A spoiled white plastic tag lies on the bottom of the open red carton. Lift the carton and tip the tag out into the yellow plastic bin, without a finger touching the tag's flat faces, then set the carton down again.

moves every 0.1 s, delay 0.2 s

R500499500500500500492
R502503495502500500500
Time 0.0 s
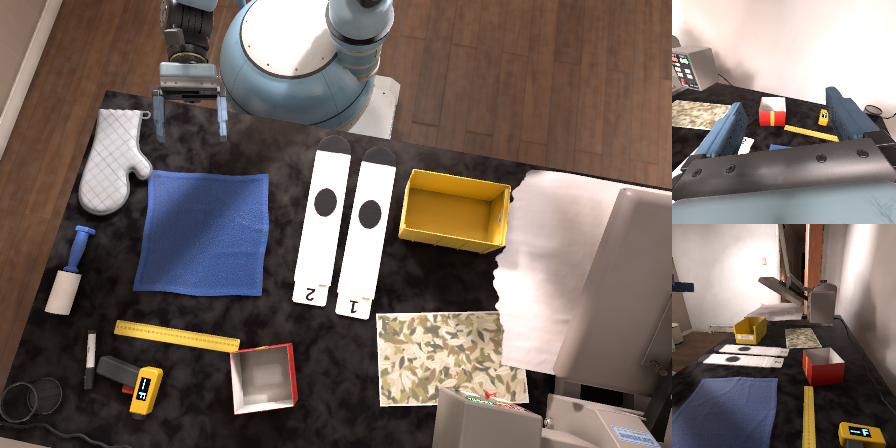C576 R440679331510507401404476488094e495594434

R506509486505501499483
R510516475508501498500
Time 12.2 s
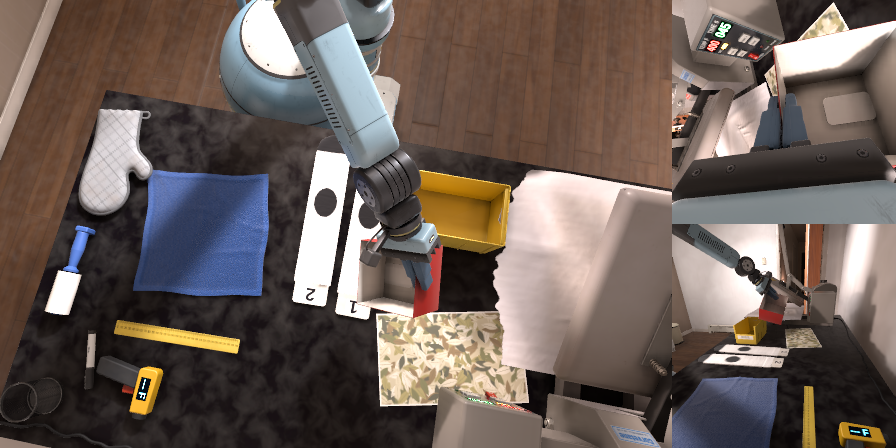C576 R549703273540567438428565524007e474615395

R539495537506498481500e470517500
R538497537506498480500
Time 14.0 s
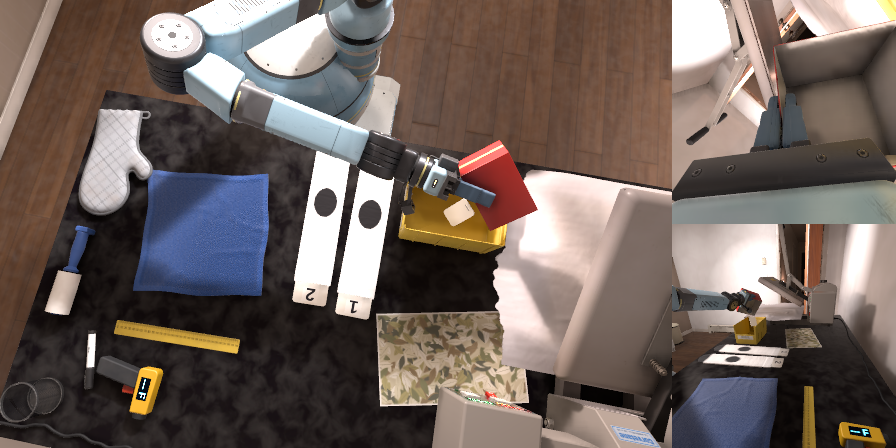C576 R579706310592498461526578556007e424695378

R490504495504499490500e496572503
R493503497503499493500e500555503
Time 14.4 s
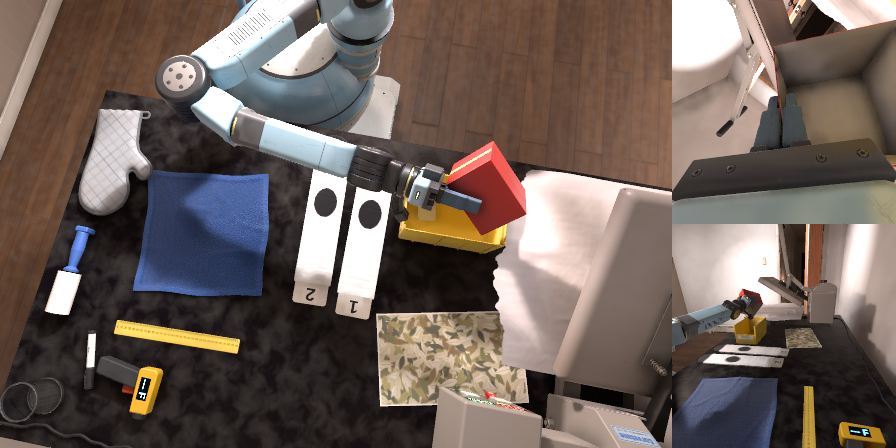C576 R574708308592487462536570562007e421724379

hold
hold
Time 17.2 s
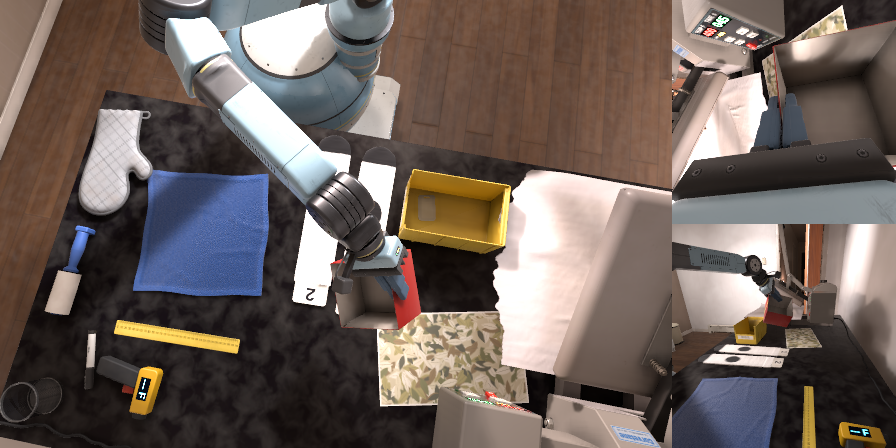C576 R530707261545570444417555501007e435660381

R458523467492499514500e500512492
R459525468492500513500
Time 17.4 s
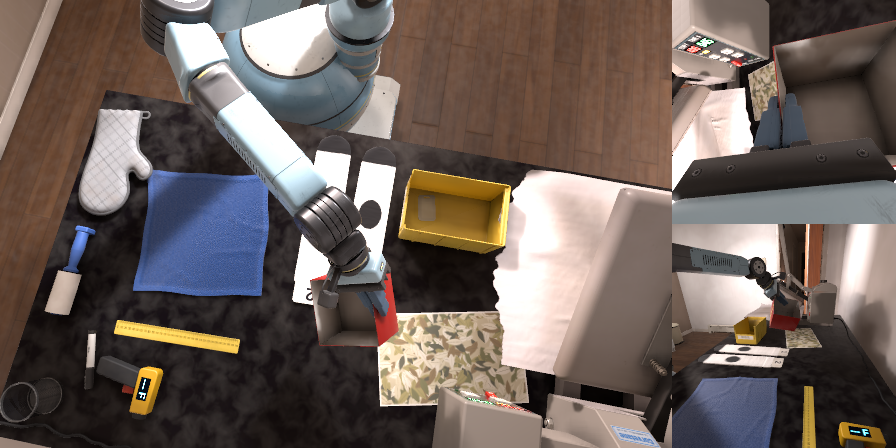C576 R520711253538570440411546497007e435662380

R460526469492499512500
R461527469493499512500
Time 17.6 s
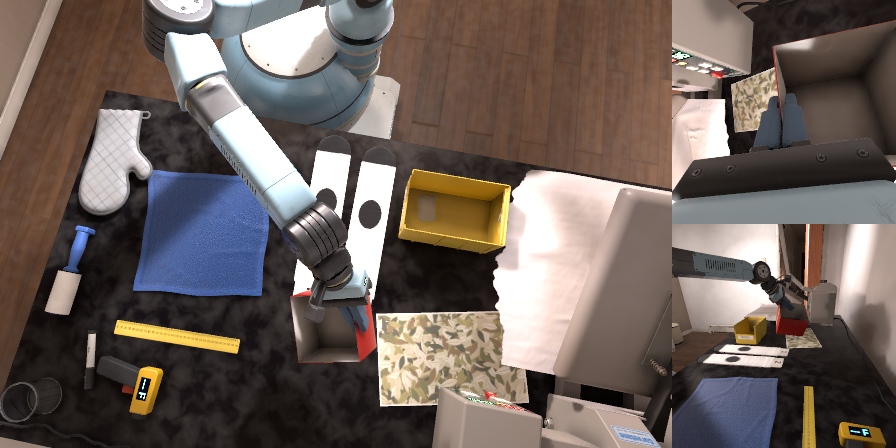C576 R511716247532570436407537495007e435665378

R462530470493500512500
R464531471493500512500e501517489
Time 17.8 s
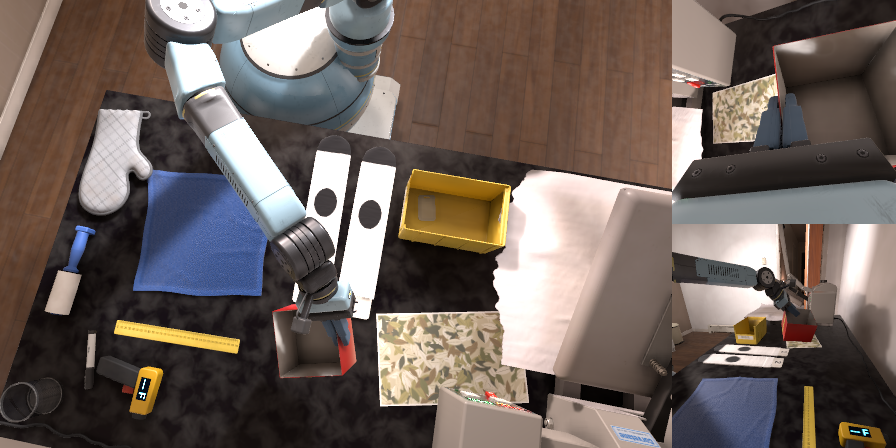C576 R503722240526570433404528492007e435668376

R464534473493499511500
R466536474492499511500
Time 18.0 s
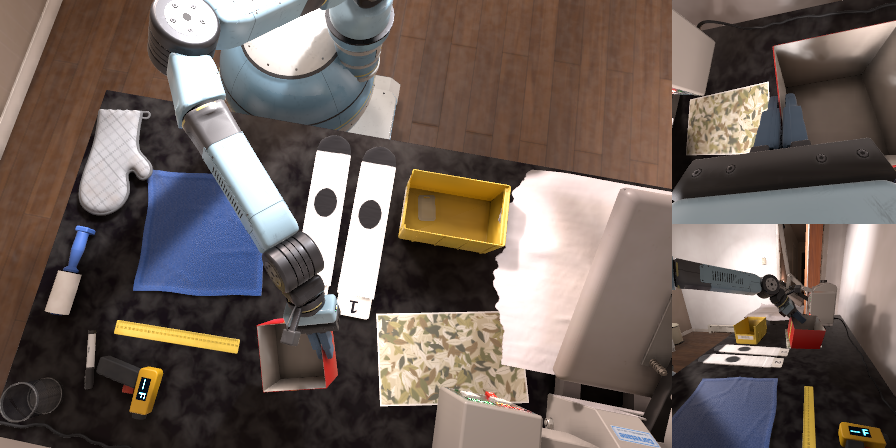C576 R495729234520568430402519490007e436671374

R470540477493499511500
R474542480494500509500e503524488
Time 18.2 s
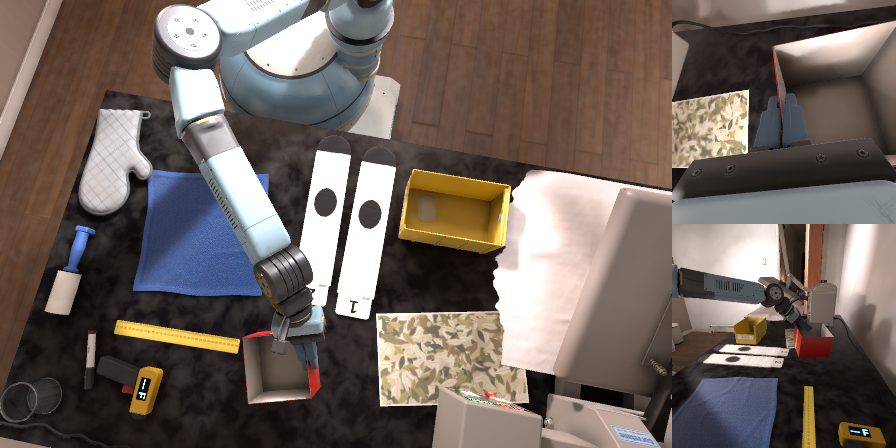C576 R487737228515566426401511489007e436676372

R482542486496500506500e500526490
R491538493e500524492
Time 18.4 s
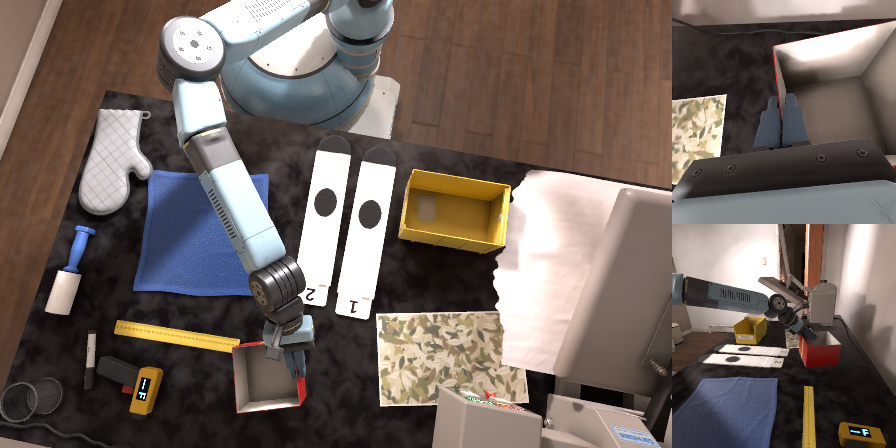C576 R481746223511564424401503488007e436681369

R498529497e499519495
R499521500
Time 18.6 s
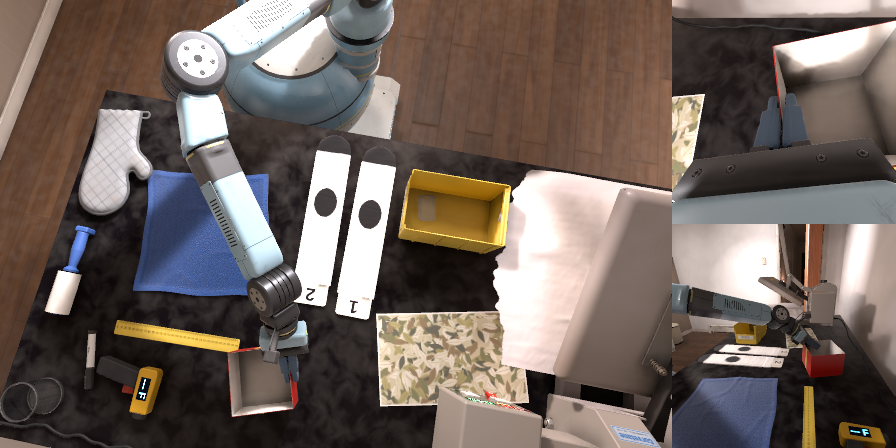C576 R479755222510563423401500488007e436686367

R501509500499500500500
hold
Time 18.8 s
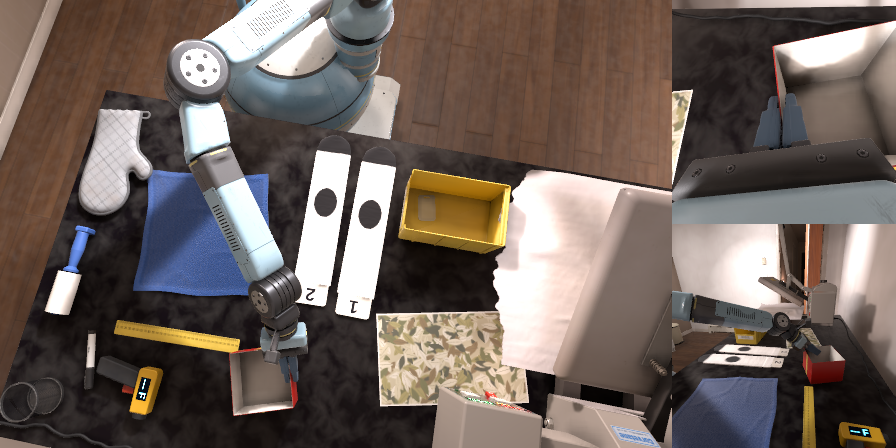C576 R479760221510563423401500488007e436689366

hold
hold
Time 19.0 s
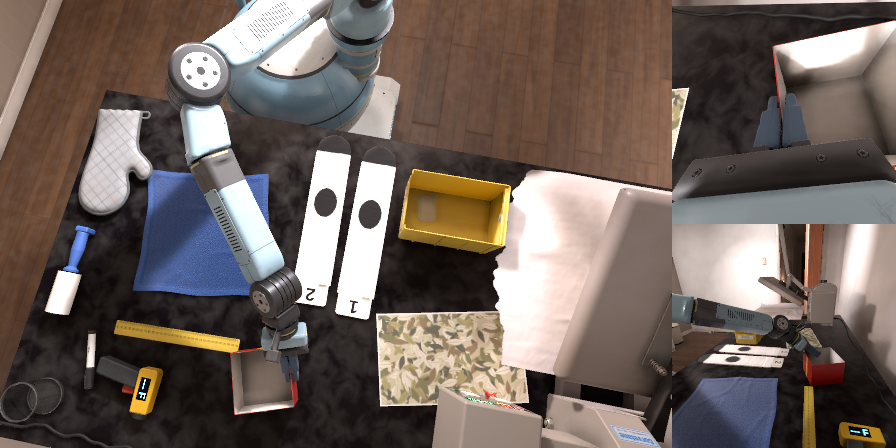C576 R479760221510562422401500488007e436690366

R500499500500500500512
hold
hold
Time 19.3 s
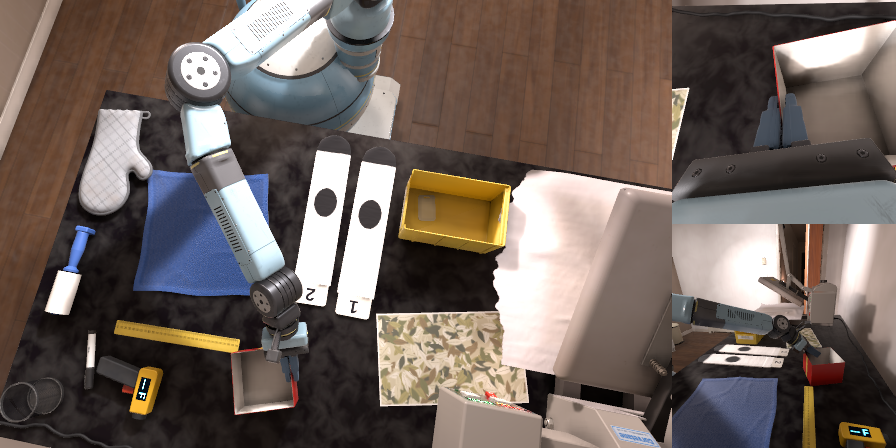C576 R479760221510562422401500488007e436690366

hold
R499495504500500500538
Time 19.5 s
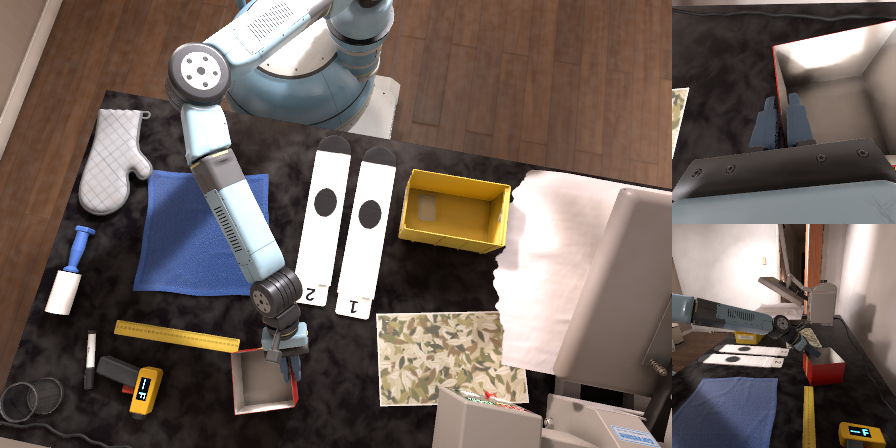C576 R479760221510562422401500488019e436690366

R499486510
R497474517500500500540
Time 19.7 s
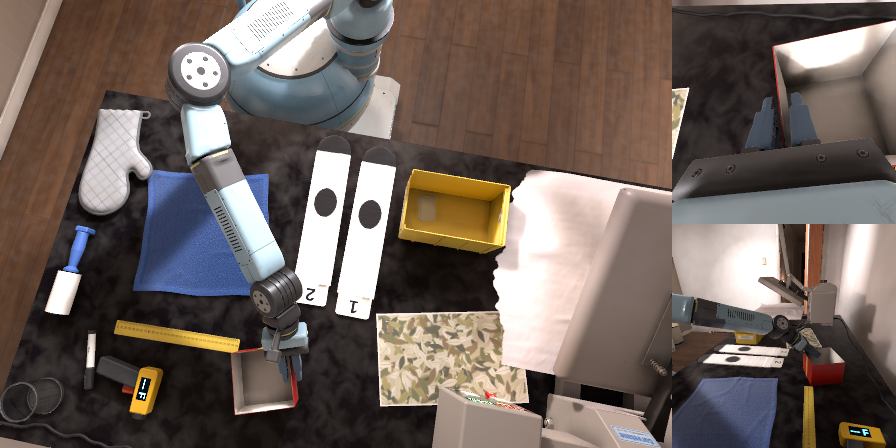C576 R479760222510562422401500488028e436689367

R497464524500500500540
R496459528500500500540e487468526
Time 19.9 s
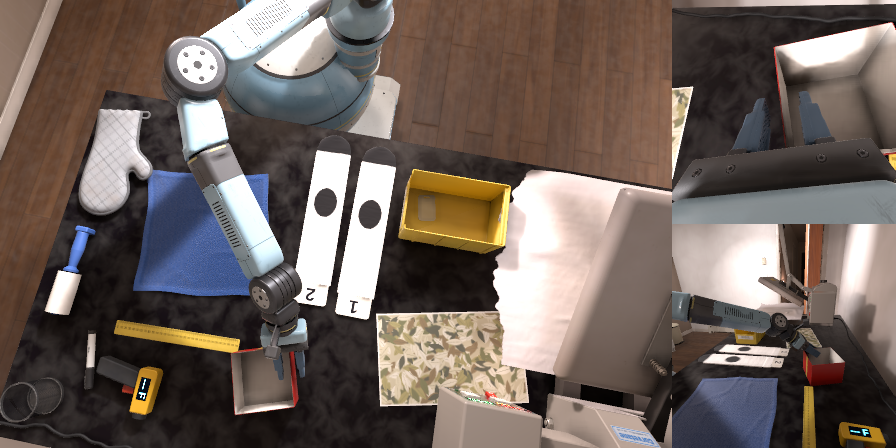C576 R478755225510562422401500488046e434685370

R496458529500500500540e488468528
R497464526e491471525
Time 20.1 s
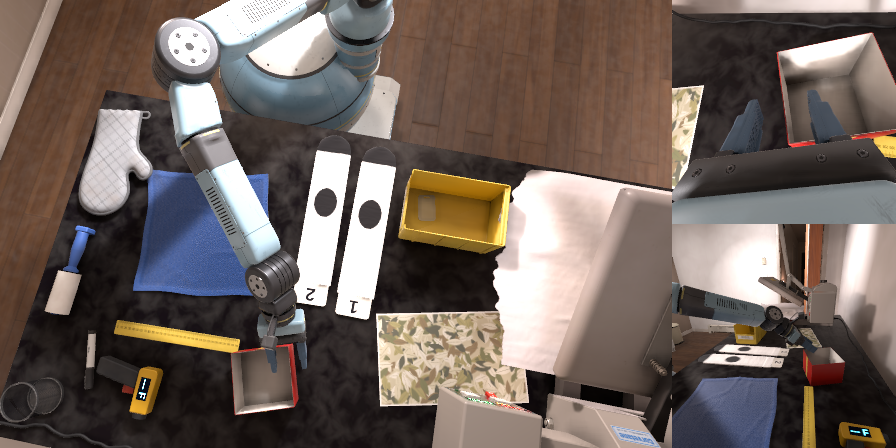C576 R478746231509562422401500488064e431678375

R498472519e495478519
R499483511
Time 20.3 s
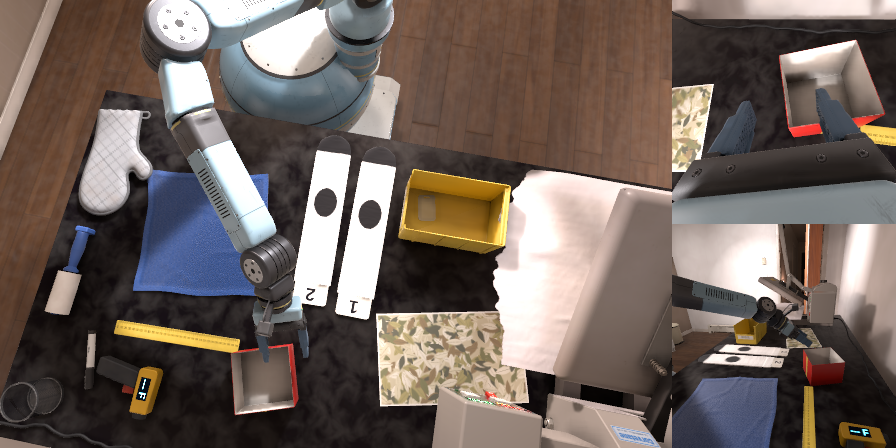C576 R477738237509562422401500488082e429671381

R500492505
hold
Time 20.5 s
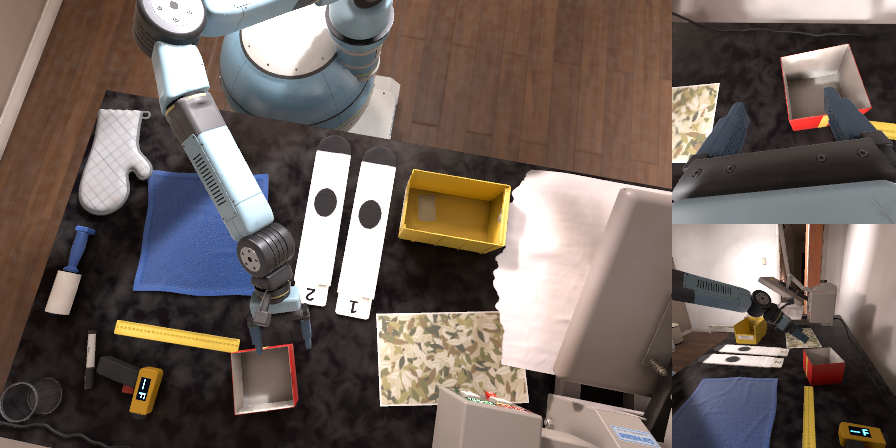C576 R477735240510562422401500488094e429668384

hold
hold
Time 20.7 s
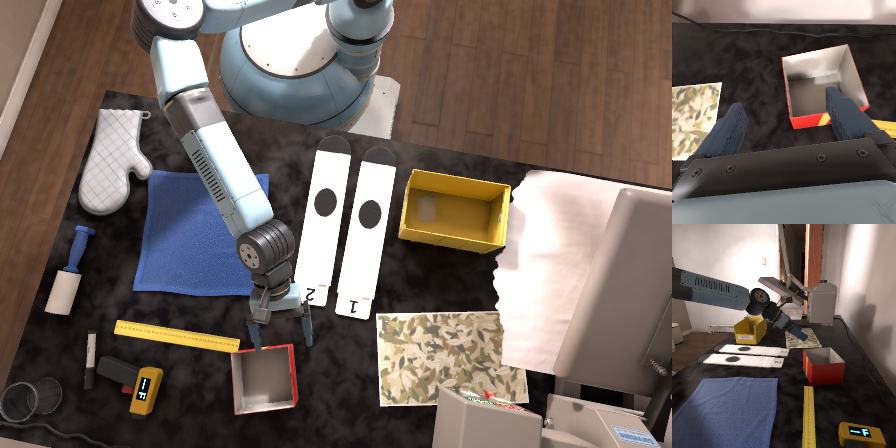C576 R477734240510562422401500488094e429668384

hold
hold
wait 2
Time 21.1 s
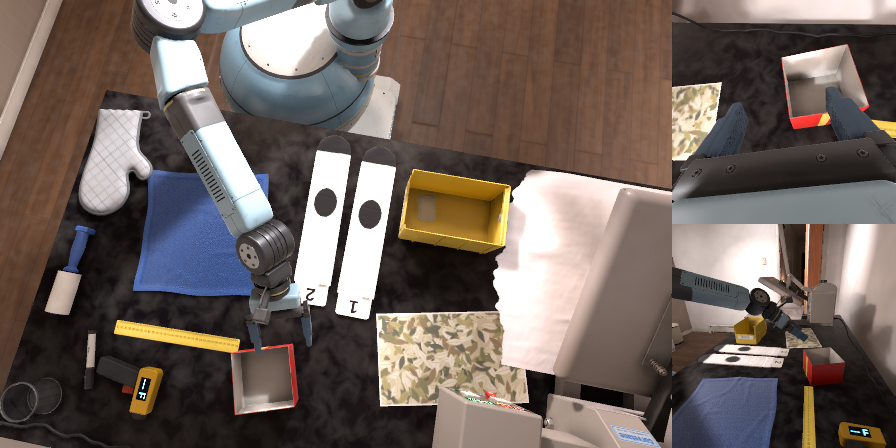C576 R477734240510562422401500488094e429668384

hold
hold
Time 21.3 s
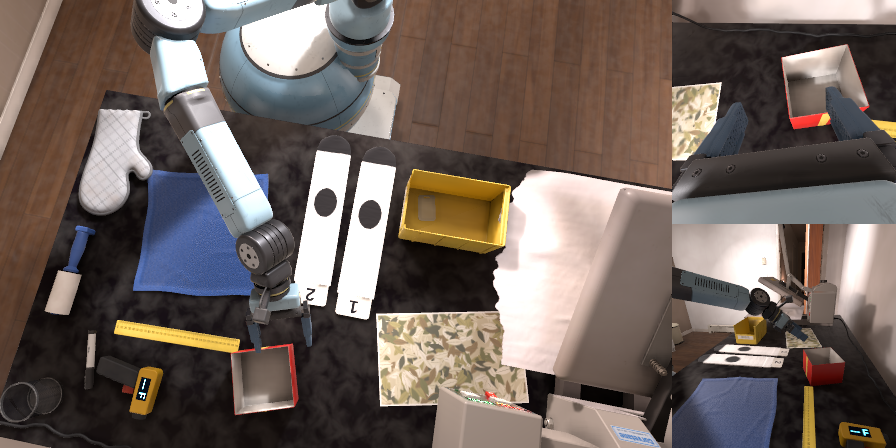C576 R477734240510562422401500488094e429668384

hold
hold
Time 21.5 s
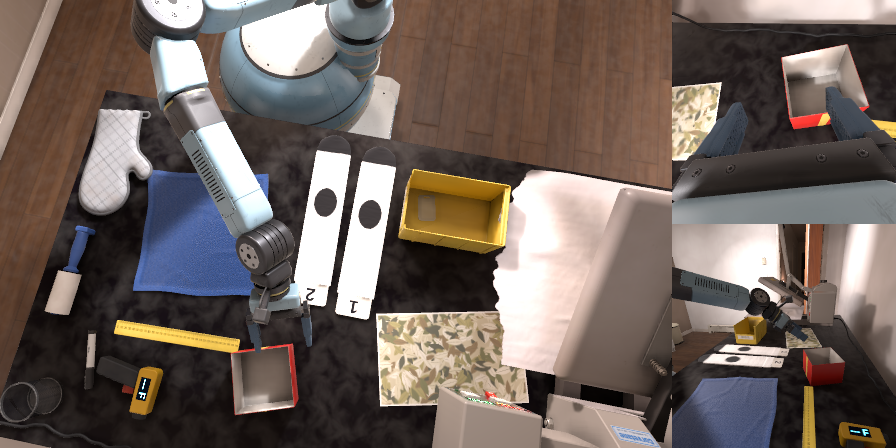C576 R477734240510562422401500488094e428668384

hold
hold
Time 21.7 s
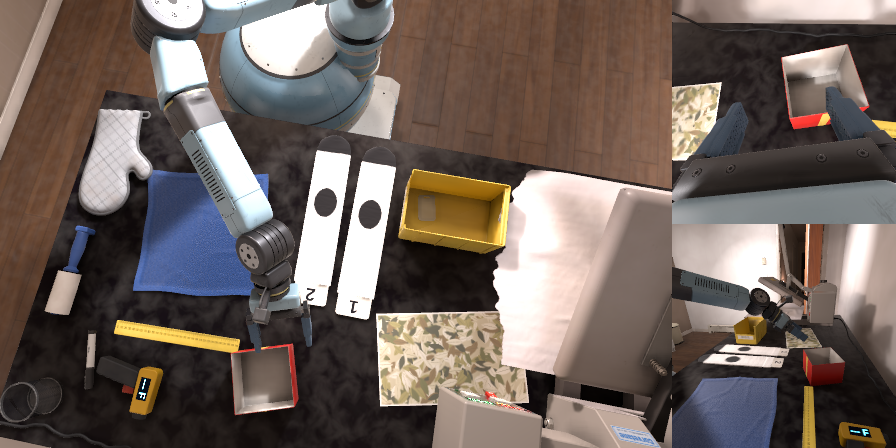C576 R477734240510562422401500488094e428668384

hold
hold
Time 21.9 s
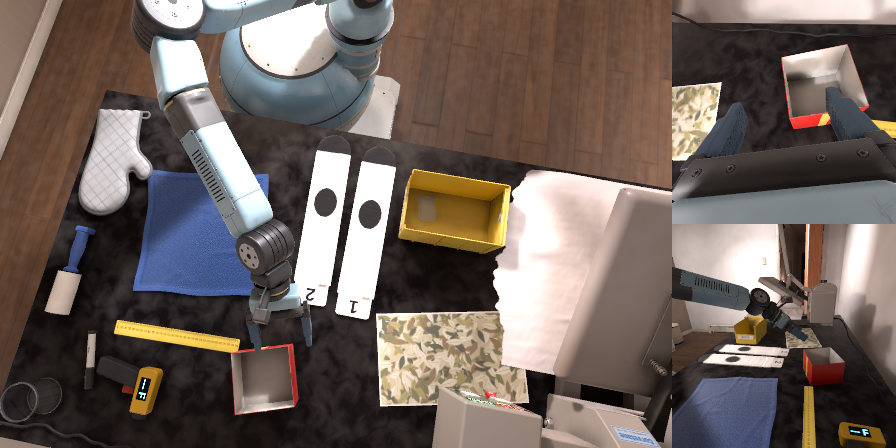C576 R477734240510562422401500488094e428668384

done
